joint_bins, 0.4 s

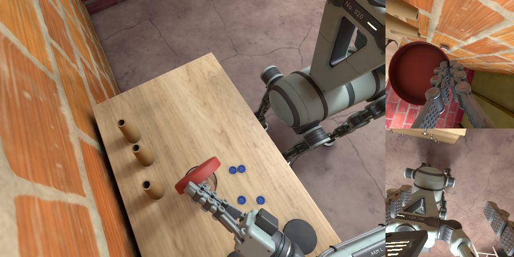R joints 169 21 -128 73 -24 115 -139, 384 -137 343, 0 0 -100, 0 -100 0, 116. L joints 91 53 -83 57 0 56 -142, 763 267 184, 49 -86 13, 43 37 82, 2. Torso joints 294. Camera 753 348 641, -7 -40 -91, -91 40 -10

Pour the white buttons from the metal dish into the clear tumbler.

128 128 128 128 128 128 128 255 117 129 137 129 140 129 119 0 128
